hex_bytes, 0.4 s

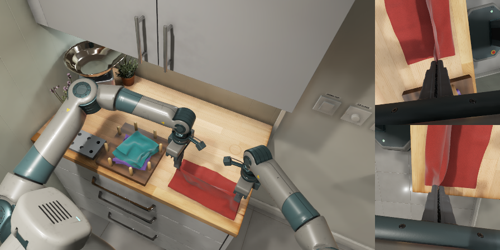R 252 986 419, -3 100 -7, 49 8 87, 2. L 22 985 553, -4 100 -8, -49 -8 -87, 2. Base. Camera 1092, 5 79 61, 100 -6 0

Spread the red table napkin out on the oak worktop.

81F98F9398D77F27FAF927DE67893F72B8007FFF70800800800
